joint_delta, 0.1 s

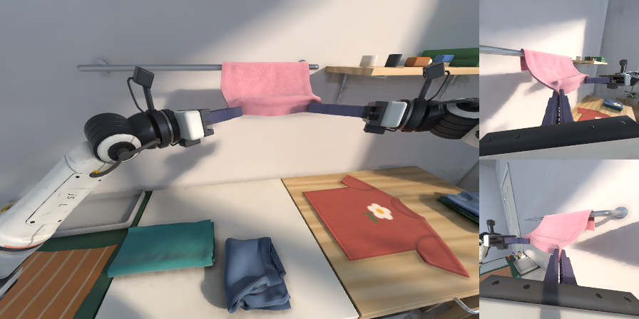R joints 92 82 -79 99 -21 35 -52, 565 -279 1207, 65 76 -5, 74 -64 -20, 4. L joints 64 26 -45 110 -129 41 31, 565 -65 1205, 59 -81 -3, -79 -58 21, 3. Torso joints 323. Base. Head -9 32. Camera 159 -13 1315, 84 -13 -52, -15 -99 0

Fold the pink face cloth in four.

R500501500500500499500501 L499500501501499500501498 B500500500
